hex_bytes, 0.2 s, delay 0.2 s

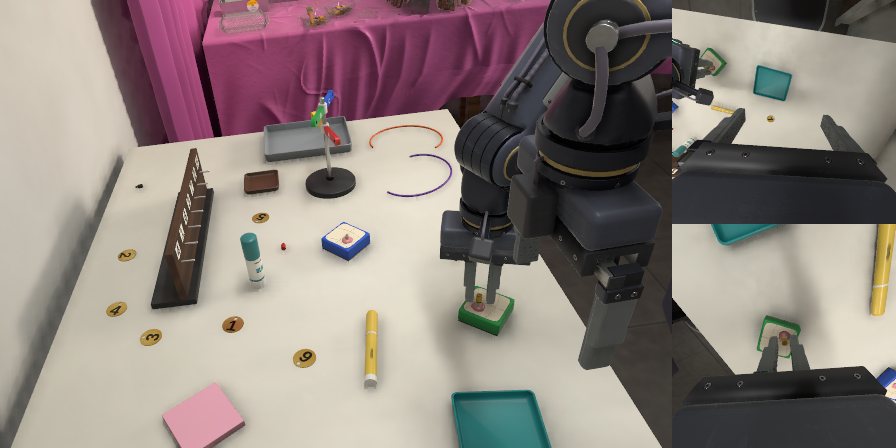R 154 548 560, 0 100 0, -98 0 21, 17. L 153 329 327, 0 100 0, 14 0 -99, 110. Base. Camera 598, -5 59 80, 100 8 0

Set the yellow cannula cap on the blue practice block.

8068037FD800800800EBD800800800800800800000800800800
